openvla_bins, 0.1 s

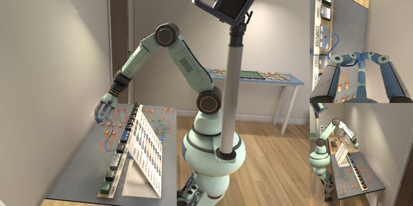R -298 89 1238, -47 88 -4, -85 -45 29, 7, tips 0 -12 145, 10 5 145, -10 7 145. Base. Camera 843, 4 -91 -41

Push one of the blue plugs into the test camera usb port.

135 114 121 130 137 132 0 128 128 128 128 128 128 128 128 128 128 128 128
